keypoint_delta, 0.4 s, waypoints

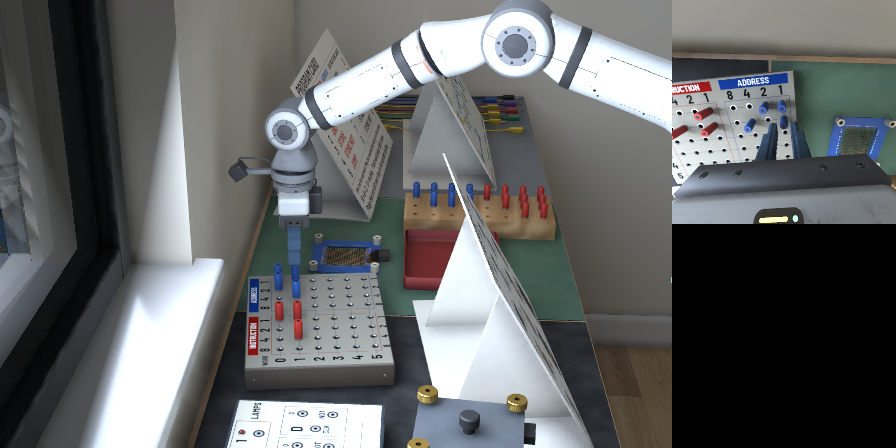R -71 788 1547, -1 100 0, -5 0 100, 18. Base. Camera 880, 0 43 90, 100 0 0

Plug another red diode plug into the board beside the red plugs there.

R634479583498501500501501500
